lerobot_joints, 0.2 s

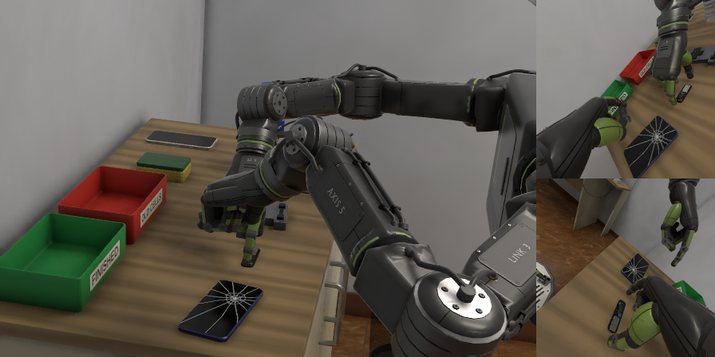R joints 81 24 -79 90 99 -65 -30, 463 26 30, -1 0 -100, -1 100 0, 55, tips 15 -1 124, 15 95 125, 6 44 75, -10 40 66, -21 39 60. L joints 74 65 -59 125 68 -69 35, 462 202 107, 12 -6 -99, -90 41 -13, 0, tips 33 -78 95, 29 -110 121, 5 -41 64, -10 -37 58, -22 -37 54. Torso joints 236. Camera 260 1212 617, 14 -92 -37, -98 -18 7
{"right_j1.pos": 81.1, "right_j2.pos": 24.2, "right_j3.pos": -78.9, "right_j4.pos": 89.6, "right_j5.pos": 99.4, "right_j6.pos": -64.6, "right_j7.pos": -29.6, "right_grip.pos": 58, "right_thumb_x.pos": 15.3, "right_thumb_y.pos": -0.9, "right_thumb_z.pos": 124.5, "right_index_x.pos": 15.2, "right_index_y.pos": 95.1, "right_index_z.pos": 125.1, "right_middle_x.pos": 6.3, "right_middle_y.pos": 43.7, "right_middle_z.pos": 74.6, "right_ring_x.pos": -9.8, "right_ring_y.pos": 40.2, "right_ring_z.pos": 66.0, "right_little_x.pos": -21.3, "right_little_y.pos": 39.0, "right_little_z.pos": 59.6, "left_j1.pos": 73.7, "left_j2.pos": 64.7, "left_j3.pos": -59.4, "left_j4.pos": 124.9, "left_j5.pos": 68.5, "left_j6.pos": -69.4, "left_j7.pos": 35.1, "left_grip.pos": 0, "left_thumb_x.pos": 33.1, "left_thumb_y.pos": -78.0, "left_thumb_z.pos": 94.9, "left_index_x.pos": 28.9, "left_index_y.pos": -109.9, "left_index_z.pos": 121.5, "left_middle_x.pos": 5.0, "left_middle_y.pos": -40.5, "left_middle_z.pos": 64.4, "left_ring_x.pos": -9.6, "left_ring_y.pos": -37.5, "left_ring_z.pos": 58.3, "left_little_x.pos": -21.8, "left_little_y.pos": -37.3, "left_little_z.pos": 54.1, "t1.pos": 236.0}

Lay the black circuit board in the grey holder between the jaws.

{"right_j1.pos": 80.4, "right_j2.pos": 24.3, "right_j3.pos": -78.9, "right_j4.pos": 89.5, "right_j5.pos": 99.1, "right_j6.pos": -63.9, "right_j7.pos": -29.4, "right_grip.pos": 57, "right_thumb_x.pos": 15.4, "right_thumb_y.pos": -1.2, "right_thumb_z.pos": 124.4, "right_index_x.pos": 15.4, "right_index_y.pos": 94.6, "right_index_z.pos": 125.4, "right_middle_x.pos": 6.3, "right_middle_y.pos": 43.8, "right_middle_z.pos": 74.7, "right_ring_x.pos": -9.9, "right_ring_y.pos": 40.5, "right_ring_z.pos": 66.0, "right_little_x.pos": -21.5, "right_little_y.pos": 39.1, "right_little_z.pos": 59.6, "left_j1.pos": 73.7, "left_j2.pos": 64.7, "left_j3.pos": -59.4, "left_j4.pos": 124.9, "left_j5.pos": 68.5, "left_j6.pos": -69.4, "left_j7.pos": 35.1, "left_grip.pos": 0, "left_thumb_x.pos": 32.7, "left_thumb_y.pos": -78.7, "left_thumb_z.pos": 94.9, "left_index_x.pos": 28.3, "left_index_y.pos": -109.5, "left_index_z.pos": 121.1, "left_middle_x.pos": 5.0, "left_middle_y.pos": -40.6, "left_middle_z.pos": 64.3, "left_ring_x.pos": -9.6, "left_ring_y.pos": -37.6, "left_ring_z.pos": 58.2, "left_little_x.pos": -21.6, "left_little_y.pos": -37.6, "left_little_z.pos": 54.9, "t1.pos": 236.0}
